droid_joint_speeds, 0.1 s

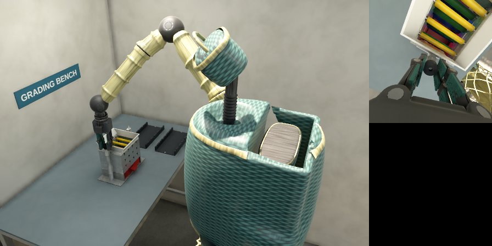R joints 135 17 29 107 134 46 121, 715 -106 230, 0 1 -100, -96 -27 0, 29. Torso joints 701. Base. Camera -201 869 1084, 38 -78 -50, -90 -43 -1

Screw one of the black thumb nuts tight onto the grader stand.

[0.19, -0.39, -0.39, 0.00, 0.68, -0.30, 1.54, 0.79, -0.002, 0.000, 0.000, 0.00]
